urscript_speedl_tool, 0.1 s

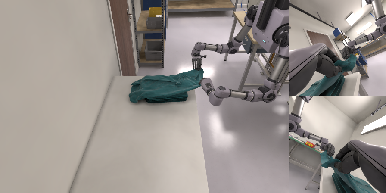R 397 926 1324, -5 60 -80, -16 -80 -58, 0, tips 14 43 122, 21 56 125, 5 56 126, -11 50 122, -29 50 109. L 397 925 1138, -10 60 79, 18 80 -58, 0, tips 14 -40 123, 21 -54 125, 5 -54 126, -11 -49 122, -28 -49 109. Base. Camera 1868, -4 67 74, 100 6 0

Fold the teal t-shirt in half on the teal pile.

speedl(in_tool([0.019, 0.006, -0.005, 0.03, 0.01, 0.09]), a=5) # right
rq_move(255) # right
set_thumb([0.000, 0.000, 0.000]) # right
set_index([0.000, 0.000, 0.000]) # right
set_middle([0.000, 0.000, 0.000]) # right
set_ring([0.000, 0.000, 0.000]) # right
set_little([0.000, 0.000, 0.000]) # right
speedl(in_tool([0.014, 0.000, -0.013, -0.08, 0.07, -0.19]), a=5) # left
rq_move(255) # left
set_thumb([0.000, 0.000, 0.000]) # left
set_index([0.000, 0.000, 0.000]) # left
set_middle([0.000, 0.000, 0.000]) # left
set_ring([0.000, 0.000, 0.000]) # left
set_little([0.000, 0.000, 0.000]) # left
set_base([0.000, 0.000, 0.00])
